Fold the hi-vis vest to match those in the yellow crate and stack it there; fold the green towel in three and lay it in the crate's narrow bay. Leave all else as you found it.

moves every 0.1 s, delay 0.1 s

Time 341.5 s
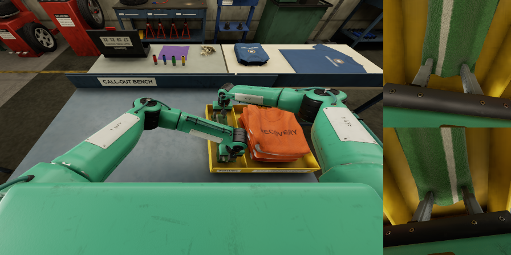C557 R548671382500600500400500499058e608579321 L549671310500600500600500501057e460593325 E500556

R500500499500500500504 L499500499500500500505
hold
hold
R499500499
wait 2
R499496499 L499497500
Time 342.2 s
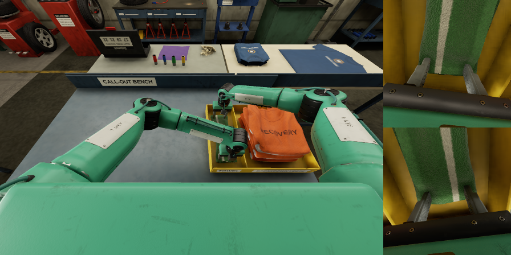C557 R549671382500600499400500499061e608579321 L549671310500600500600500501062e460593325 E500556

R499492499 L499492500
R499486500501500500500 L498486500
R499482500 L498482499
R499478499 L499479499
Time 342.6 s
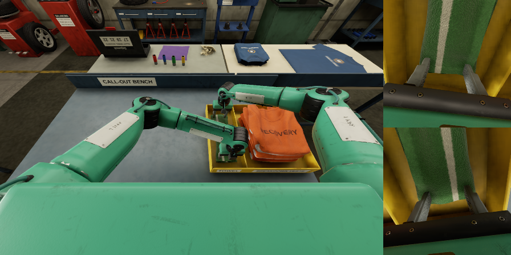C557 R548668382500600500400500499062e609578321 L548668310500600499600500501062e459592325 E500556

R498476499 L500477499
R499477499 L499478499
R498480499 L499480499
R499485499 L499484500501500500500e499488504
